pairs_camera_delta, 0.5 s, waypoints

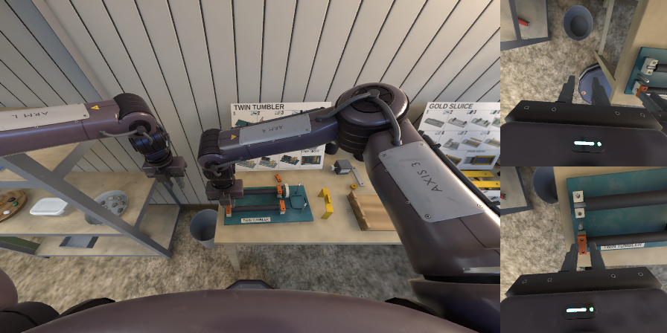R -77 134 594, 0 64 77, 100 -4 3, 21. L -258 63 583, 0 64 77, 100 -3 3, 30. Base. Head 0 50. Camera 626, 0 -64 -77

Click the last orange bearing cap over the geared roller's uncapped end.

R: position x=+72 y=-63 z=+17 rotation rx=+0.1 ry=-3.3 rz=-4.0 | L: position x=+0 y=+0 z=+0 | base forward=+0 left=+0 turn_left=+0.0 | head pan=+0.1 tilt=+0.0
